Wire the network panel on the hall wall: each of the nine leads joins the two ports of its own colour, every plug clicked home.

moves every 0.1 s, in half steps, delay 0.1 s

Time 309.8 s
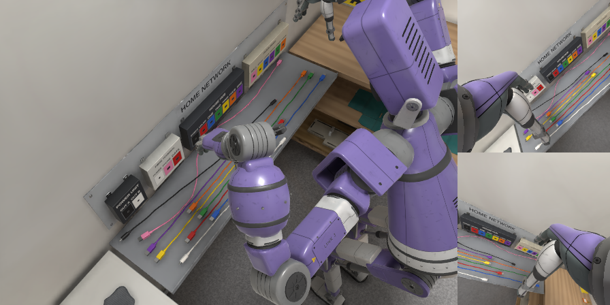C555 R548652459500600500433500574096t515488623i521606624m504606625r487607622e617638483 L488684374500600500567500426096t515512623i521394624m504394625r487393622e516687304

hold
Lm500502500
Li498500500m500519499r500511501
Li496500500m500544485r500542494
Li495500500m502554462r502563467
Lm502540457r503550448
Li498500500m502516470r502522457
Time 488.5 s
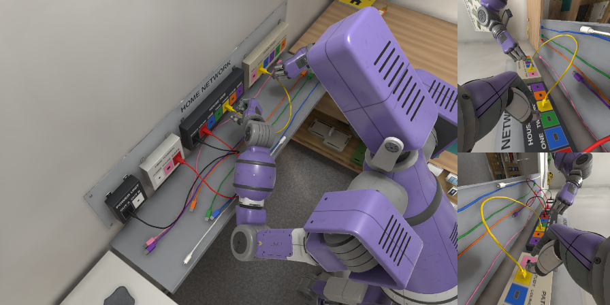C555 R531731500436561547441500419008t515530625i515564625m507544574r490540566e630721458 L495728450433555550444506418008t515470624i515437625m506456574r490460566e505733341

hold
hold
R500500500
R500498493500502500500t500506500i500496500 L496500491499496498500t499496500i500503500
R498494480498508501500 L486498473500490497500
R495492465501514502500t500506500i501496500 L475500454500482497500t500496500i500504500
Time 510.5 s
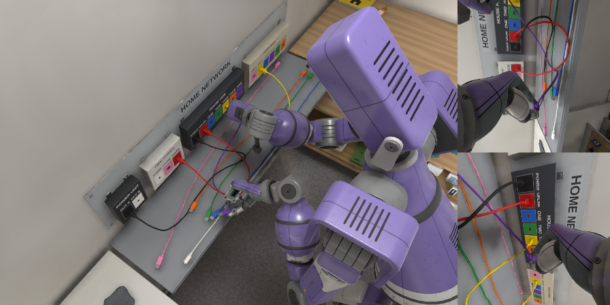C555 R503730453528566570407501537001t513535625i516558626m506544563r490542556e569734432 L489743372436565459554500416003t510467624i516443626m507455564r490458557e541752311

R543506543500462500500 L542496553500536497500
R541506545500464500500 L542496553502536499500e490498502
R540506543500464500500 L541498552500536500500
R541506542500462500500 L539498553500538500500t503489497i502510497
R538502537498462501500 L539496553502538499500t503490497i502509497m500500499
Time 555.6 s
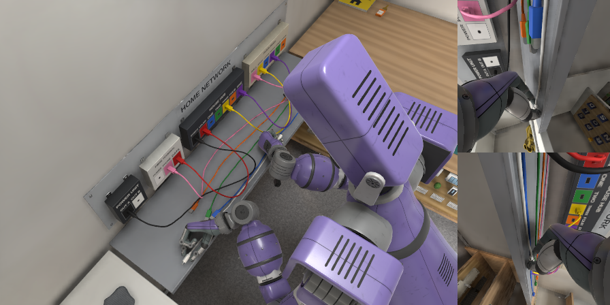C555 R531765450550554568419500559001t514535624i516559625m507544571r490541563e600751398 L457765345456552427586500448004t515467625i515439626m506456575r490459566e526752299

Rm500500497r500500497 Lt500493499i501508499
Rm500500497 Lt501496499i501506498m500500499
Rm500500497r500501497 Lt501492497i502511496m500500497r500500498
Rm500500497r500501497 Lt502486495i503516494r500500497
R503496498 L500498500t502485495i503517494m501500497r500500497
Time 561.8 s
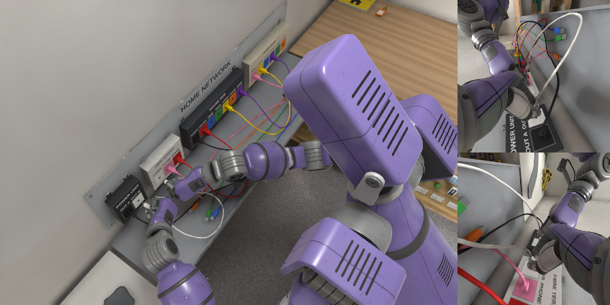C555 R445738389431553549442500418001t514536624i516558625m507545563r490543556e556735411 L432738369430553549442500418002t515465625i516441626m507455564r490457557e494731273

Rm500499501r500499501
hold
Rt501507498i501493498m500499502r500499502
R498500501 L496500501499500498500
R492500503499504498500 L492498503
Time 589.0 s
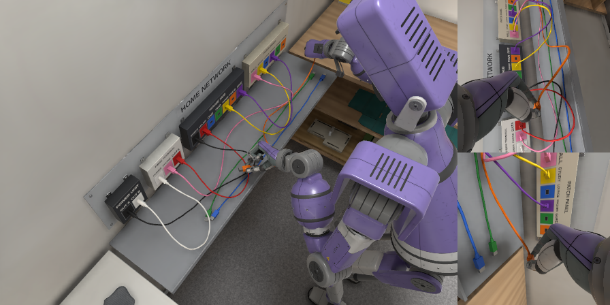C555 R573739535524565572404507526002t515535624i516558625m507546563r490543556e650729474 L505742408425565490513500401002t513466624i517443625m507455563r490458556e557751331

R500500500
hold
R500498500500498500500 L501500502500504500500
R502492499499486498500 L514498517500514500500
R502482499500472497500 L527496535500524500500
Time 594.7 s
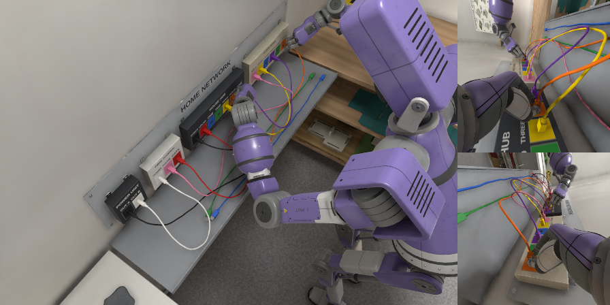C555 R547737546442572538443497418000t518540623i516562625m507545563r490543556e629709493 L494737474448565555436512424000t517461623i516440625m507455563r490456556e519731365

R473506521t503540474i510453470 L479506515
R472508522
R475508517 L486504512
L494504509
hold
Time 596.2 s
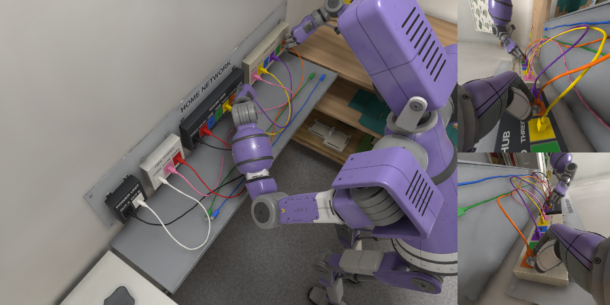C555 R545737548442572538443497418000t520541623i516563626m507545563r490543556e627708494 L494737474447565555436512424000t517461622i516438626m507455563r490456556e519731364

R508502494t500499499i500502499 Lt500501500i500499500
R516502489 L500500500t500502500i500499500
R520502486i500501500 Li500500499
R516500489t495495502i500499500m499499511r500497510 Li500500499
R510500493t496501500i501491498m499499510r500497509
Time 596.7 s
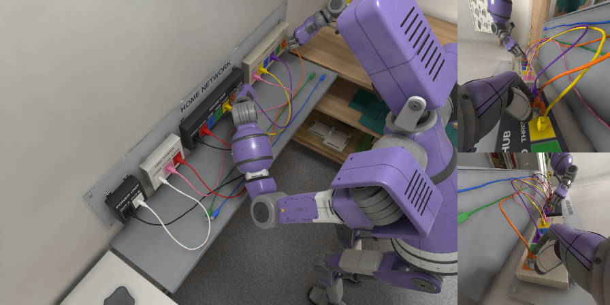C555 R548737546442572538443497418002t520539622i515567625m507545563r490543556e632709493 L494737474447565554436511424004t517464623i516435626m507455563r490456556e519731364

R503500498t498511496i502483495m500500505r500499504
Rt498494501i499498500m500500502r500500503
Rt498491502i499501501m500500502
Rt498491502
Rt500496501m500500502
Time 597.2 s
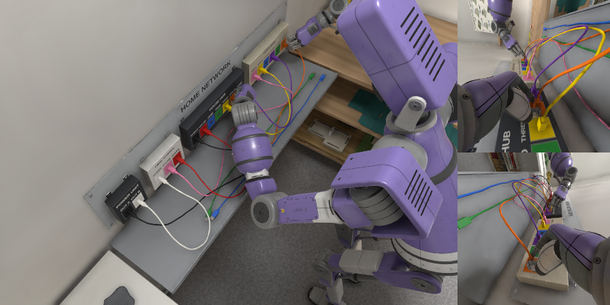C555 R549737545442572538443497418006t515533624i515564625m506543572r490540565e634710493 L494737474447565554436511424004t517464623i516435625m507455563r490456556e519731363

R502502499503500505500t501500500
R505504497510500510500t500501500
R507508493514500512500
R505506494514500512500t500501500
R505506494510500510500
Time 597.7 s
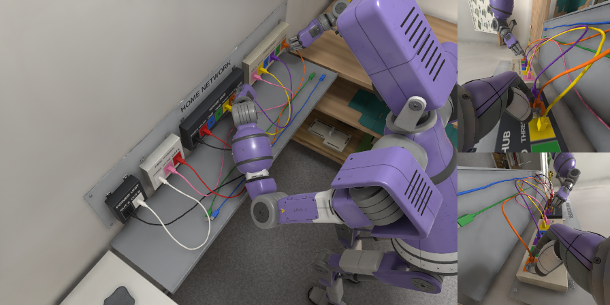C555 R550738545438567542443499418009t515530625i515564626m506543574r490540566e638712491 L494737474447565554436511424004t517464623i516435625m507455563r490456556e519731363

R505504494
hold
R502502499
hold
hold
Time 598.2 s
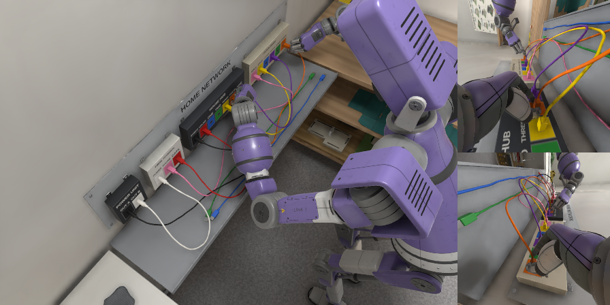C555 R551739544435562545443500418008t515530625i515564626m506543574r490540566e641714489 L494737474447565554436511424004t517464623i516435625m507455563r490456556e519731363

Rt500501500i500498500
Rt500506500i501494500
Ri501494500
Rt500506500i501494500
R500500500501500502500t500506500i501494500
Rt500505500i500498500
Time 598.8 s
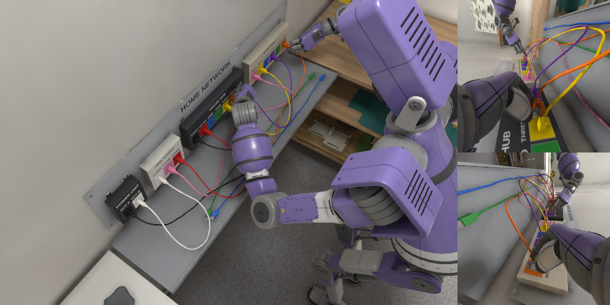C555 R551739544435562545443500418000t515536625i516558626m506543574r490540566e641714489 L494737474447565554436511424004t517464623i516435625m507455563r490456556e519731363

R500500500t500506499
Rt500504498i501493498m500500499
Rt501510496i502487496m500500497r500500497
Rt501510496i502485495
Rm500500497r500500497
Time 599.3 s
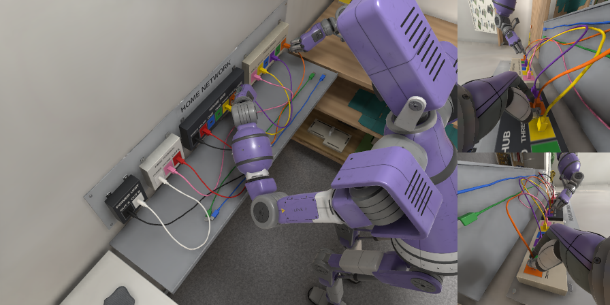C555 R551739544435561545443500418000t515539624i516555626m506543572r490540564e641715489 L494737474447565554436511424004t517464623i516435625m507455563r490456556e519731364

Rt501511497m500500497r500500497
Rt501512496m500500497
Rm500500497r500500497
Ri502486495m500500497r500501497
R498500501m500500497
R495500503t501512496m500500497r500501498
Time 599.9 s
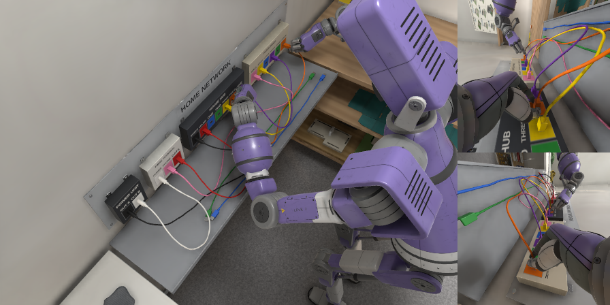C555 R551739544435561545443500418000t515540624i516555626m506543567r490540559e641715489 L494737474447565554436511424004t517464623i516435625m507455563r490456556e519731364

R492500506m500500497r500501498
R488500511t501514495i503485494m500501498
R486500515r500501499
R483500517m500501499r500501499 Lt499503501i500501500m500501504r500502504
R483498517 Lt499504501i500502500m500501505
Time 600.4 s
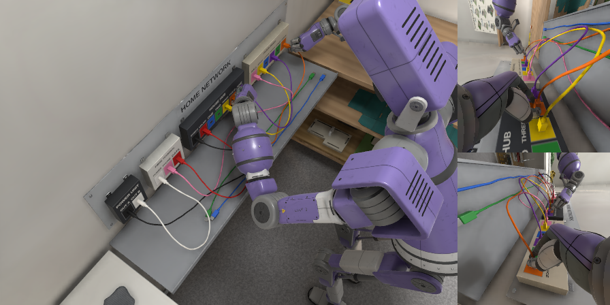C555 R550739544435562544443499418000t516540625i517553626m507544563r490542556e639714489 L494737474447565554436511424004t517464623i516435625m507455563r490456556e519731363

R482500520 Lm500500502r500502504
R479500522 Lm500500502
R478500525 Lm500500502r500500501
hold
hold
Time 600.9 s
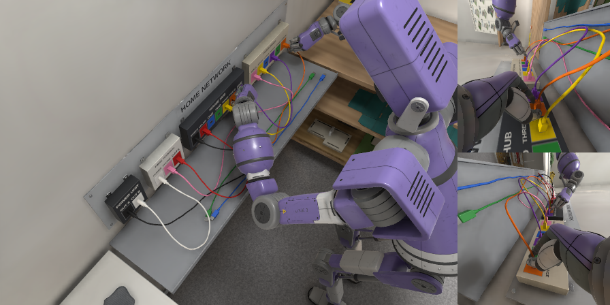C555 R550739545435563543444499417000t518541624i518554626m507545563r490543556e637714490 L494737473447565554436511424007t517468623i516436625m507456568r490459561e519731364

R480502521 Li500502500
R486500515
R486500512e501496502
R486500512 Li500503500
hold
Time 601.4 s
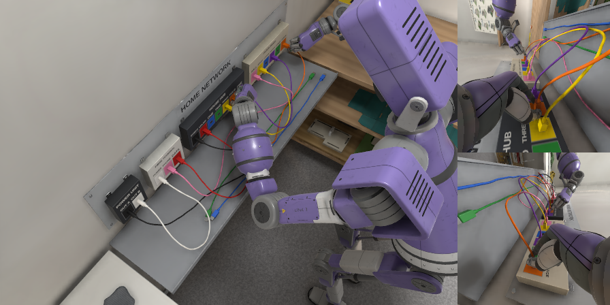C555 R550739544435562544444500417000t518541624i518554626m507545563r490543556e638714490 L494737474447565554436511424007t517468624i516436626m507456568r490459561e519731364

hold
R486500512501502502500
R493500507501500502500t499510496i501488495m500500501r500500501 L498502501i500502499
R500500503t498501498i499497498m500499505r500499505 L500500500
R501500502500500500500t498492500i498506500m500500506r500498508
R502500499t498490500i498509500m500499508r500500507 L502498496i500502499
R505494497t498490501i497510500m500500507r500499505 L514488488
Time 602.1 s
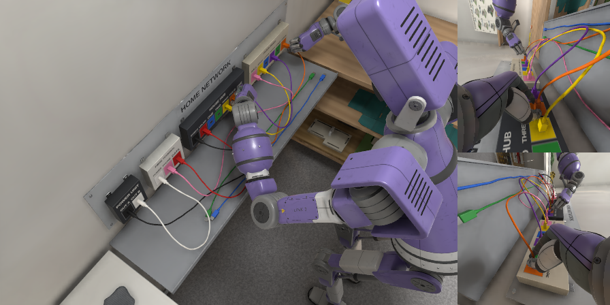C555 R550739544435562544444499417000t516539623i517555625m507544567r490541561e639713490 L494737474447565554436511424006t517468624i515436626m507456569r490459561e519731363

R511490492t499495501m500500502r500499503 L527476476i500503499
R518484487i499502500m500500502 L535468456500496500500
R525480483 L539464437500492500500t499501500i500499500m500500502r500500502
R527480479498502501500i500499500 L524476422500480500500m500501503r500501503
R527484476500508500500 L507490419499470498500t499501501m500501503r500501504
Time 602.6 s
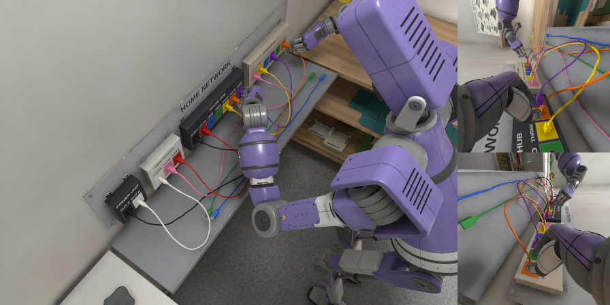C555 R553736542435562544444499417010t515529625i515564625m507544574r490540566e645712489 L501731465445565553438511422006t516468624i515438625m507456569r490459561e520733357

R522490480500514500500 L494502429499466498500t499501501m499500502
R517494483500516500500 L488506445497468500500m499500502r500500502
R508498490 L491506470497480500500m500500502
R502500496 Lm500500502
hold
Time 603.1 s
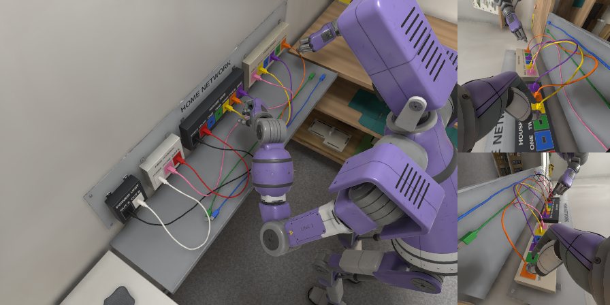C555 R559733537440562550436499423009t515529625i515564625m507544574r490540566e656711486 L500730448434566537459510409008t515469625i516437625m506457573r490460566e525739348

hold
hold
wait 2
L501500502
hold
hold
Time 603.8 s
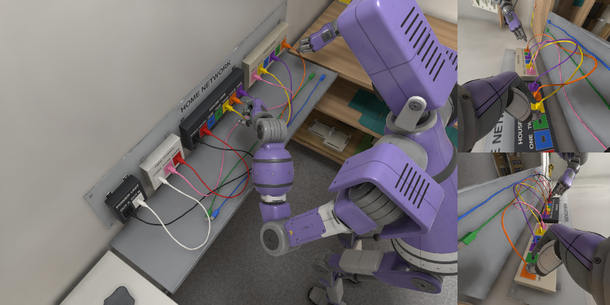C555 R559734537439562550436499423009t515529625i515564625m507544574r490540566e656711486 L500730448434566537459510409008t515469625i516437625m506457574r490460566e525739348

hold
Rt500507499i500496500
hold
Rt500506500i500496500
Rt500503500i500495500
Rt500501500i500498500
Rt501506498i501493498m500500498r500500498
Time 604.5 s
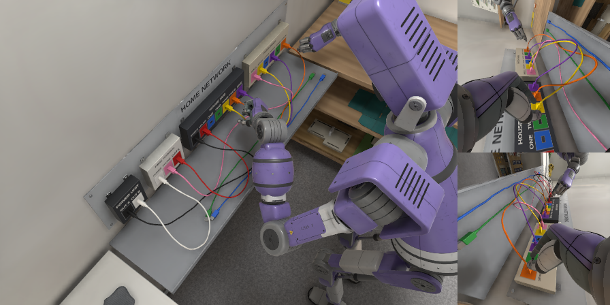C555 R559734537439562550436499423000t515536624i516559625m507544574r490540566e656711486 L500730448434566537459510409008t515469625i516437625m506457574r490460566e525739348

Rt500501500i500498500m499500500r499500500
Rt501505499i501495499m500500499r500500499
Rt501508497i502492497m500500497r500500497
Rt500498501i500502501m500500501r500500501
Ri499503501r500500502
hold
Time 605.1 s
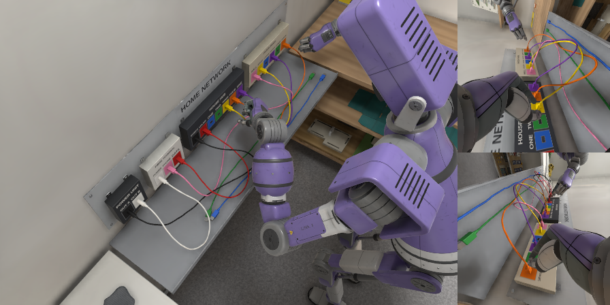C555 R559734537439562550436499423000t516541623i517553625m506544572r490540564e656711486 L500730448434566537459510409008t515469625i516437625m506457574r490460566e525739348

R502500499500506500500 L498502494500496500500
R504498495499512498500 L493502483500488500500
R506496488499520498500 L489504471497478500500
R510498483500528500500e542478487 L487506460497472500500e528518495
R512500479498534501500 L485508454497466500500e533520494
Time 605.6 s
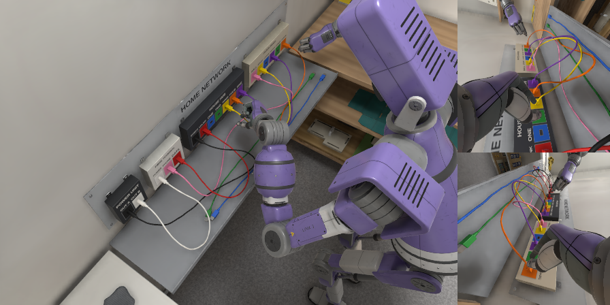C555 R560733536444563554430499429000t515538625i516556625m506544574r490540566e659710485 L499731445432566531467509406008t515469625i516437625m506457574r490460566e527740347

R514502478498536501500 L485510450497462500500
R511504478499538498500e530492484 L483512448497460500500
R511506478499538498500 L482512447497460500500
R510508479498538501500 L481510448497462500500
R511510480498540501500 L481510448497462500500
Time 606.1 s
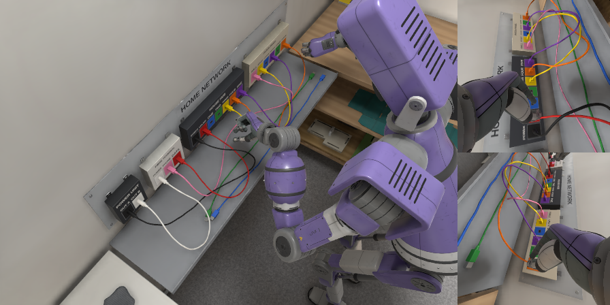C555 R564734531465564569411499455000t515538625i516556625m506544574r490540566e668707481 L494734431426567506500508400008t515469625i516437625m506457574r490460566e535745345

R509512482500540500500 L481512448497460500500
R509512484499540498500 L481512448497460500500
R509514484499540498500 L481512448496462501500
R507514483500538500500 L481510448496462501500
R507514483500538500500 L481510448497462500500
